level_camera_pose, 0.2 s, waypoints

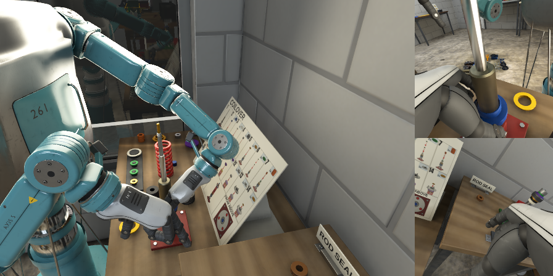R -95 409 328, 2 99 14, 99 0 -16, 72, tips 15 -12 123, 16 105 124, 6 44 74. L -107 525 532, -48 85 21, 41 0 91, 39, tips 15 -10 125, 15 -84 125, 7 -44 63. Base. Camera 1329, 0 51 86, 100 0 0
R476602332502599514599500484072t500500500i500500500m500500500 L473631383452585521541500591039t500500500i500500500m500500500 B500500500

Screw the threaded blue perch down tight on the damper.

L473631383451585522540500592045t500504500i500496500m500501509
